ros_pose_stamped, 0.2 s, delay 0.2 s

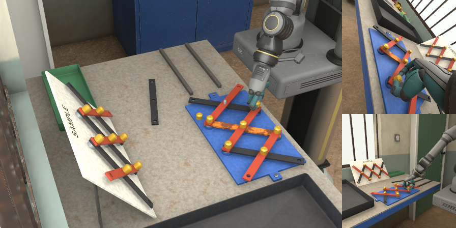R 316 268 32, 0 -1 -100, 82 57 -1, 4, tips 15 27 90, 15 49 92, 5 38 52. Base. Camera 907 1035 830, -31 -68 -66, -92 40 2
pose: {position: {x: 0.3158, y: 0.2683, z: 0.0317}, orientation: {x: 0.461, y: 0.887, z: -0.006, w: 0.000}}
gripper: {position: 0.0037}
thumb: {thumb_x: 0.0155, thumb_y: 0.0268, thumb_z: 0.0895}
index: {index_x: 0.0152, index_y: 0.0486, index_z: 0.0920}
middle: {middle_x: 0.0054, middle_y: 0.0377, middle_z: 0.0523}
base: {forward: 0.0000, left: 0.0000, turn_left: 0.000}

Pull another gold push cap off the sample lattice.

pose: {position: {x: 0.3140, y: 0.2687, z: 0.0323}, orientation: {x: 0.461, y: 0.888, z: 0.001, w: 0.000}}
gripper: {position: 0.0000}
thumb: {thumb_x: 0.0155, thumb_y: 0.0343, thumb_z: 0.0870}
index: {index_x: 0.0173, index_y: 0.0381, index_z: 0.0855}
middle: {middle_x: 0.0055, middle_y: 0.0383, middle_z: 0.0517}
base: {forward: -0.0002, left: -0.0001, turn_left: 0.000}
